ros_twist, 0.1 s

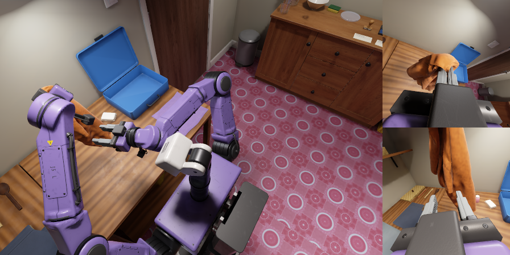R 432 54 447, 91 37 -18, 38 -93 0, 47. L 522 75 610, 82 -28 -50, -10 -93 37, 5. Base. Camera -74 196 1085, 33 -45 -83, -83 -56 -3

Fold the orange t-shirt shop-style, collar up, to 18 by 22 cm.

right_twist: {linear: {x: 0.052, y: 0.072, z: -0.013}, angular: {x: 0.00, y: -0.08, z: -0.26}}
right_gripper: {position: 0.043}
left_twist: {linear: {x: 0.000, y: 0.000, z: 0.000}, angular: {x: 0.00, y: 0.00, z: 0.00}}
left_gripper: {position: 0.003}
cmd_vel: {linear: {x: 0.000, y: 0.000}, angular: {z: 0.00}}
